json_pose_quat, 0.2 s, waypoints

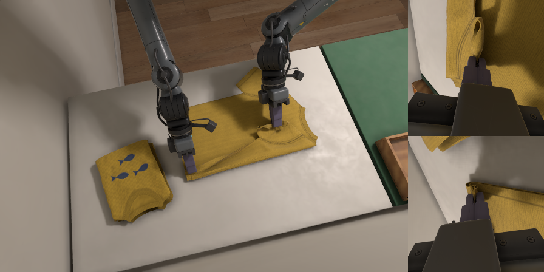R 372 -157 28, 67 3 -74, -74 -3 -67, 4. L 285 139 33, 67 3 -74, -74 -4 -67, 3. Base. Camera 536 -127 764, -33 4 -94, 21 98 -3
{"right": {"position": [0.372, -0.157, 0.028], "rotation": [0.259, -0.675, 0.645, -0.247], "gripper": 0.004}, "left": {"position": [0.285, 0.139, 0.033], "rotation": [0.260, -0.676, 0.643, -0.248], "gripper": 0.003}, "base": [0.000, 0.000, 0.000]}

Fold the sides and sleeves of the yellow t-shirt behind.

{"right": {"position": [0.368, -0.157, 0.031], "gripper": 0.020}, "left": {"position": [0.282, 0.139, 0.036], "rotation": [0.261, -0.676, 0.643, -0.249], "gripper": 0.017}}
